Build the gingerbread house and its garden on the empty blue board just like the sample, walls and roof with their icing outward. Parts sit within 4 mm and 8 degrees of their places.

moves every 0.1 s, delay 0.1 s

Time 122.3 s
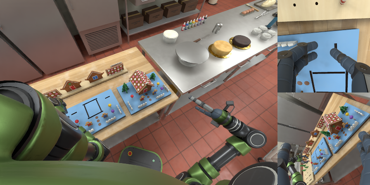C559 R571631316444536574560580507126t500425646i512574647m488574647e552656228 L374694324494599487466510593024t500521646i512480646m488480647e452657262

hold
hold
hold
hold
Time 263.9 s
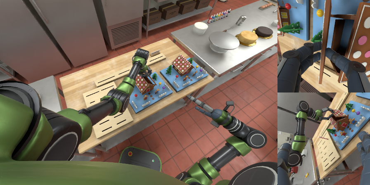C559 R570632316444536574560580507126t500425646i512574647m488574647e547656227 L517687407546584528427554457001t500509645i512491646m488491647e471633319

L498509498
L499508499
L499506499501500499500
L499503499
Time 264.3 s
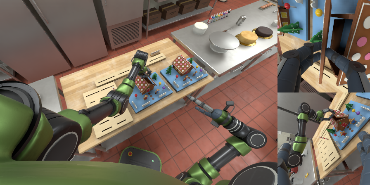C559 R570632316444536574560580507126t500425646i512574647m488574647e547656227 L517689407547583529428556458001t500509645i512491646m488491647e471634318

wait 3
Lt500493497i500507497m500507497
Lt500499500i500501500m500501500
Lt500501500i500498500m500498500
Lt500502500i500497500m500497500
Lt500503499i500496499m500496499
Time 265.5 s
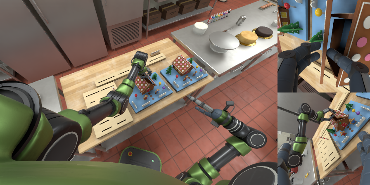C559 R570632316443536574560580506126t500425646i512574647m488574647e547656227 L516690407548583529429556458012t500514645i512486646m488486646e470634317

L496496497t500501500
L494494496
L492494495
L492495495
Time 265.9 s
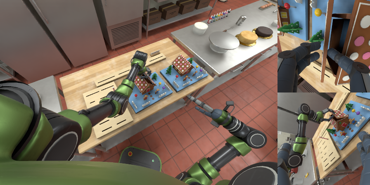C559 R570632316443536574560580507126t500425646i512574647m488574647e547656227 L515689406548583529429556458013t500516645i512486646m488485646e470635317

L492496495
L493496495
L493495495
L493493495
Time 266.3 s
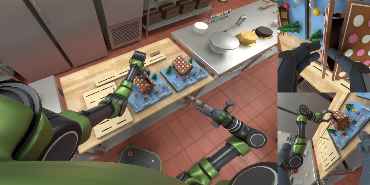C559 R570632316443536574560580507126t500425646i512574647m488574647e547656227 L513688405548583529429556458013t500516645i512486646m488485646e468637315

L493490495
L492486494500499499500
L491482494500498498500
L488482491499495494500
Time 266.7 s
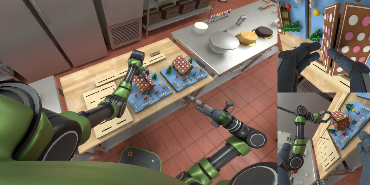C559 R570632316443536574560580507126t500425646i512574647m488574647e547656227 L511685404548583530429556458013t500516645i512486646m488485646e467638314

L482487487498492488500
L474494481497487482500t500508500i500492500m500492500
L466503476497483476500
L461509472496480472500
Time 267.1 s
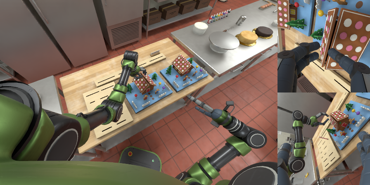C559 R570632316443536574560580507126t500425646i512574647m488574647e547656227 L505681399556576533442564450020t500519645i512482646m488482647e462642309

L457514468496478469500
L456517466495477468500
L455519466495477468500
L456520466495476467500
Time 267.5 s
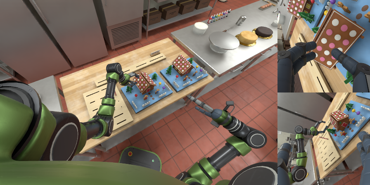C559 R570632316443536574560580507126t500425646i512574647m488574647e547656227 L492685390569556546481575436029t500523645i512478646m488477647e451651293

L456521467494476467500
L456522467494476467500
L456522468494476468500
L456522469493476468500
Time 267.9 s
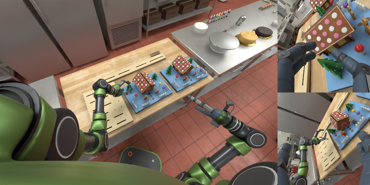C559 R570632316443536574560580507126t500425646i512574647m488574647e547656227 L477692380571534562527569432029t500524645i512478646m488477647e446656274

L457522471493477468500
L457522474493478468500
L457521479493479469500
L458520484494480469500
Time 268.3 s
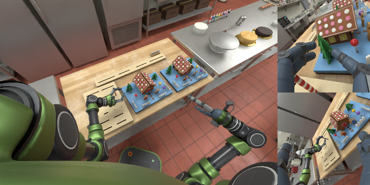C559 R570632316444536574560580507126t500425646i512574647m488574647e547656227 L462699371561515578565546440029t500524645i512478646m488477647e448656263

L459520489494481470500
L463518495494483472500
L468515502494485476500
L477511508495489481500
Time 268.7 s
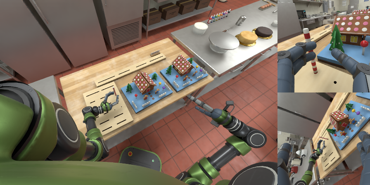C559 R570632316444536574560580506126t500425646i512574647m488574647e547656227 L449705369547503588587516453029t500524645i512478646m488477647e447656264

L487508513497492487500
L495504514498495492500
hold
hold
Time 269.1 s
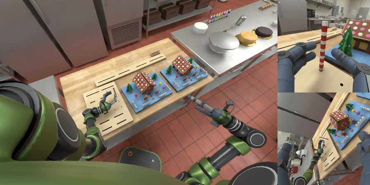C559 R570632316444536574560580506126t500425646i512574647m488574647e547656227 L444708373539500592592500461029t500524645i512478646m488477647e443656269

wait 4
L501500499
hold
hold
hold
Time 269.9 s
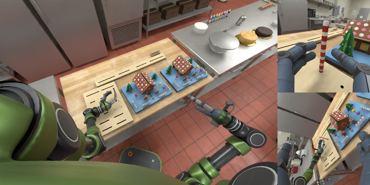C559 R570632316444536574560580506126t500425646i512574647m488574647e547656227 L445708373538500592592500462029t500524645i512478646m488477647e443656270

L502500505
L505500511
L506499516
L506499515
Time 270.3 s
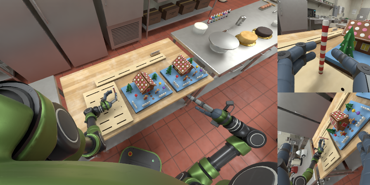C559 R570632316444536574560580506126t500425646i512574647m488574647e547656227 L446708376538500592592500462029t500524645i512478646m488477647e443656271

L505499510
hold
hold
Lt500496500i500503500m500504500
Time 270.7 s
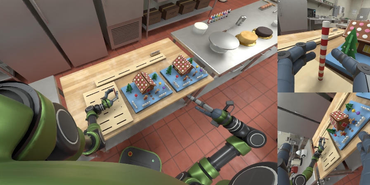C559 R570632316444536574560580506126t500425646i512574647m488574647e547656227 L447708379538500592592500462029t500524645i512478646m488477647e442655274

Li500504500m500505500
Lt500495500m500505500
Lt500495500i500504500m500505500
Lt500496500i500504500m500505500
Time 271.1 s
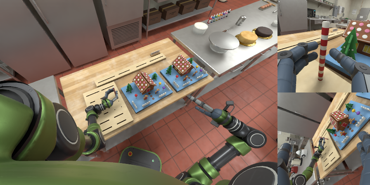C559 R570632316444536574560580506126t500425646i512574647m488574647e547656227 L447708379538500592592500462020t500519645i512481646m488482647e442655274

Lt500496500m500505500
Lt500495500i500504500m500505500
Li500504500m500505500
Lt500498500i500504500m500501500
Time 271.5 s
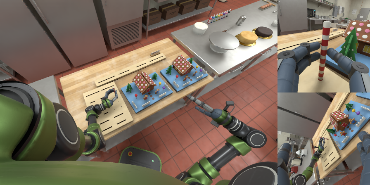C559 R570632316444536574560580506126t500425646i512574647m488574647e547656227 L447708379538500592592500462011t500514645i512485646m488487647e442655274

Lt500501500i500504500
Lt500499500i500499500m500502499
Lt500493498i500503499m500507498
Lt500486494i500507497m500511496
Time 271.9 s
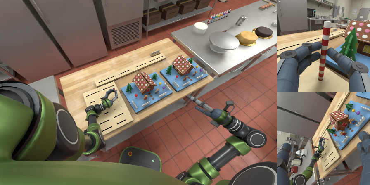C559 R570632316444536574560580506126t500425646i512574647m488574647e547656227 L447708379538500592592500462010t500514646i512487646m488487647e442655274

Lt500483492i500512495m500514494
L500498499t500485493
L500494500i500512495m500514494
L499488499
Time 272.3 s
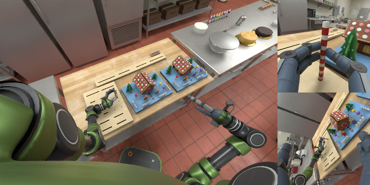C559 R570632316444536574560580506126t500425646i512574647m488574647e547656227 L447708379538500592592500462006t500511644i512488646m488488647e442655274

L500483499
L500481498
L500485499
L500491499
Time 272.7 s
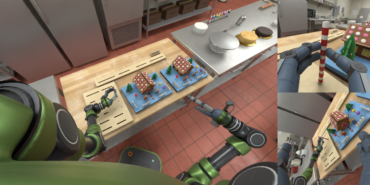C559 R570632316444536574560580506126t500425646i512574647m488574647e547656227 L447703379538500592592500462006t500511644i512488646m488488647e443656271

L500496499
hold
hold
hold
L504490501497499499500
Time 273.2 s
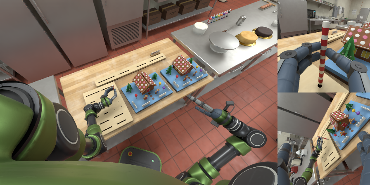C559 R570632316444536574560580506126t500425646i512574647m488574647e547656227 L447702379538500592592500462006t500511644i512488646m488488647e444656270

L509482503494497497500
L519475507487495495500
L527474510481492493500
L536474514474489492500
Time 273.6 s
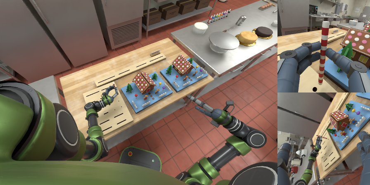C559 R570632316444536574560580506126t500425646i512574647m488574647e547656227 L451697381535508593594493465006t500511644i512488646m488488647e446656265

L540476516470487491500
L542477517469487491500
L542480518469487492500
L540482517471488493500
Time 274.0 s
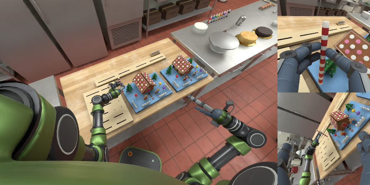C559 R570632316444536574560580507126t500425646i512574647m488574647e547656227 L463690387524537590596476484006t500511644i512488646m488488647e449656257

L538485517472489493500
L537486517473489494500
L537487518473489495500
L539488519472489497500
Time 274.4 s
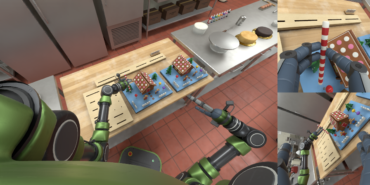C559 R570632316444536574560580506126t500425646i512574647m488574647e547656227 L476686393517562576595468505006t500511644i512488646m488488647e448656261

L541489520470489498500
L544490522467488499500
L546490523464488500500t500487494
L546492524462488502500
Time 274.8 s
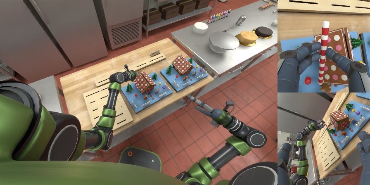C559 R570632316444536574560580506126t500425646i512574647m488574647e547656227 L490684399510585552592472527006t500511644i512488646m488488647e451655278

L544494523463488503500
L539499519467490504500
L533503515472492503500
L522508509480495502500
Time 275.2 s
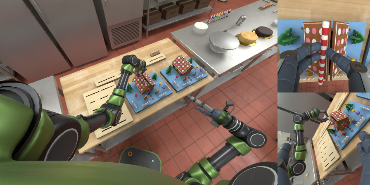C559 R570632316444536574560580506126t500425646i512574647m488574647e547656227 L503684406502599515588491546006t500511644i512488646m488488647e461645305

L513511505488497502500
L506510501494498501500
hold
hold
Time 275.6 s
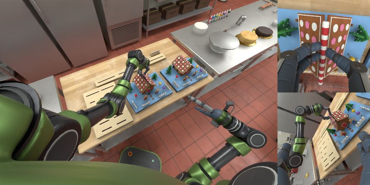C559 R570632315444536574560580506126t500425646i512574647m488574647e547656226 L508687408500600500586500551006t500511644i512488646m488488647e466637316

hold
hold
L499502499i500513494m500514494
L499505499
L499507499
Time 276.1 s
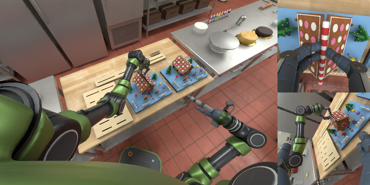C559 R570632316444536574560580506126t500425646i512574647m488574647e547656227 L508688408500600500586500551005t500511644i512488646m488488647e466636316

L499507499
hold
hold
hold
